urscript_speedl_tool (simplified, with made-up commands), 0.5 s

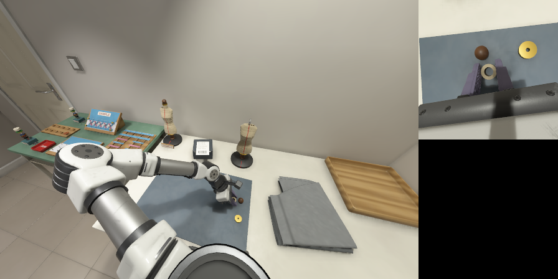R 116 628 312, 52 85 -9, -16 0 -99, 26. Base. Head 9 40. Camera 656, 0 65 76, 100 0 0

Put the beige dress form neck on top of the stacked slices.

speedl(in_tool([0.075, -0.069, -0.099, 0.00, 0.00, 0.00]), a=5)
rq_move(255)
set_base([0.000, 0.000, 0.000])
set_head([0.00, 0.00])
